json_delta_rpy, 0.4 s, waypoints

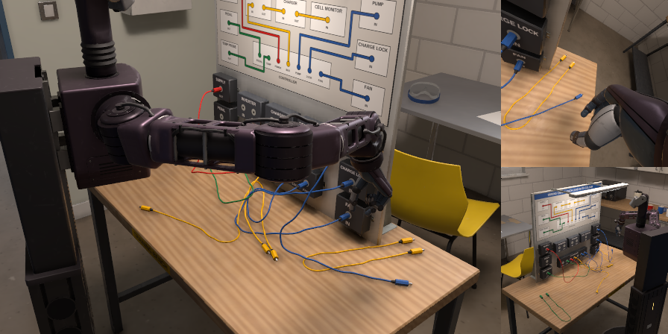R 531 -271 1013, -35 8 -93, 91 -21 -36, 15, tips 13 20 104, 13 59 105, 5 36 62, -9 34 56, -18 33 50. Base. Camera -34 -1010 1568, 34 83 -45, 93 -38 0

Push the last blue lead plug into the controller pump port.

{"arm": {"position": {"x": 7.6, "y": -13.1, "z": -25.6}, "rotation": {"roll": -11.9, "pitch": 0.7, "yaw": 24.5}, "thumb": {"thumb_x": 0.0, "thumb_y": 0.1, "thumb_z": 0.0}, "index": {"index_x": 0.0, "index_y": -0.1, "index_z": 0.0}, "middle": {"middle_x": 0.0, "middle_y": 0.1, "middle_z": 0.2}, "ring": {"ring_x": 0.0, "ring_y": 0.0, "ring_z": -0.1}, "little": {"little_x": 0.3, "little_y": 0.0, "little_z": 0.2}}, "base": {"forward": 0.0, "left": 0.2, "turn_left": 0.0}}
